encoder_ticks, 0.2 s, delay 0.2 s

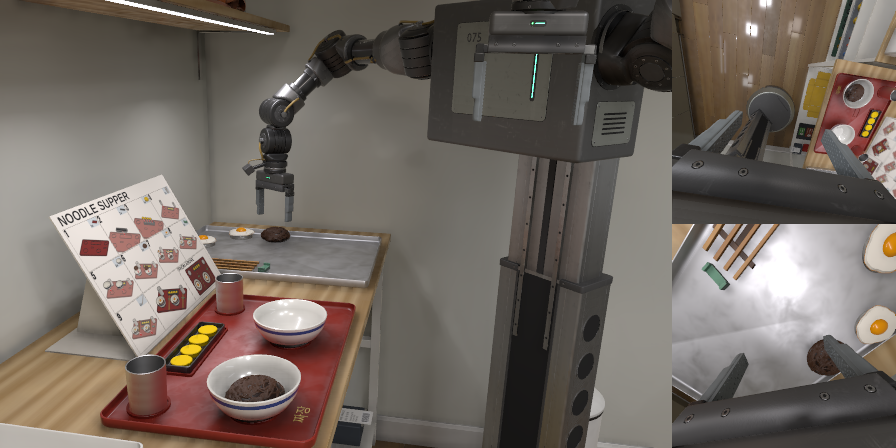R joints 71 99 -114 92 -45 2 -110, 214 -691 918, 4 1 -100, 24 -97 0, 105. L joints 138 39 -107 139 -70 35 -128, 359 236 1274, 0 0 -100, 66 -75 0, 110. Torso joints 879. Base. Camera 979 696 1324, -56 -79 -26, -82 57 2
2852,3169,751,3099,1538,2070,793,105,3617,2487,830,3626,1247,2441,591,110,879,0,0,2048

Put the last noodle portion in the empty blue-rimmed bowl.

2779,3124,675,2884,1652,2228,695,105,3616,2487,829,3625,1246,2441,590,110,879,0,0,2048
